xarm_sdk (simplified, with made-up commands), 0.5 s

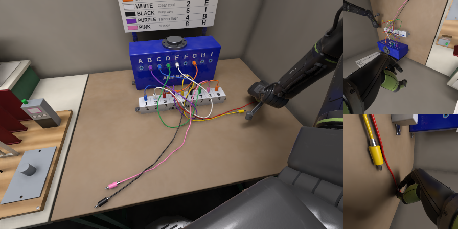R 388 -636 13, -1 -72 -70, 100 -1 -1, 0, tips 15 35 124, 16 57 125, 7 44 66, -10 41 58, -21 40 53. L 634 165 483, 81 2 -59, 38 75 54, 14, tips 15 -26 124, 15 -68 126, 6 -43 74, -10 -40 66, -21 -39 60. Base. Head -26 49. Camera 93 -36 506, 59 -29 -75, -44 -90 0
right.set_servo_cartesian([387.8, -636.3, 13.4, -179.0, 45.8, 90.3])
right.set_gripper_position(1)
right.move_thumb(14.8, 35.1, 123.7)
right.move_index(15.9, 56.7, 125.3)
right.move_middle(6.8, 43.7, 65.9)
right.move_ring(-9.8, 40.9, 58.5)
right.move_little(-21.5, 40.3, 53.1)
left.set_servo_cartesian([634.2, 164.8, 482.6, 137.6, 36.7, 124.4])
left.set_gripper_position(127)
left.move_thumb(15.1, -26.1, 124.2)
left.move_index(15.2, -67.6, 125.5)
left.move_middle(6.2, -43.2, 74.0)
left.move_ring(-9.5, -40.0, 65.8)
left.move_little(-21.4, -38.8, 59.8)
base.move(0.0, 0.0, 0.0)
head.move(-25.9, 48.8)

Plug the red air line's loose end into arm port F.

right.set_servo_cartesian([390.6, -625.9, 59.1, -178.7, 45.6, 95.3])
right.set_gripper_position(5)
right.move_thumb(17.2, 46.0, 120.7)
right.move_index(17.9, 43.7, 121.3)
right.move_middle(6.8, 44.8, 62.2)
right.move_ring(-10.7, 42.7, 55.8)
right.move_little(-21.6, 41.5, 50.7)
left.set_servo_cartesian([634.4, 164.9, 482.7, 137.6, 36.7, 124.4])
left.set_gripper_position(124)
left.move_thumb(15.9, -25.4, 124.4)
left.move_index(15.1, -67.9, 125.3)
left.move_middle(6.3, -43.2, 74.1)
left.move_ring(-9.6, -40.0, 65.7)
left.move_little(-21.4, -38.8, 59.6)
base.move(0.1, 0.0, 0.0)
head.move(-25.8, 48.8)
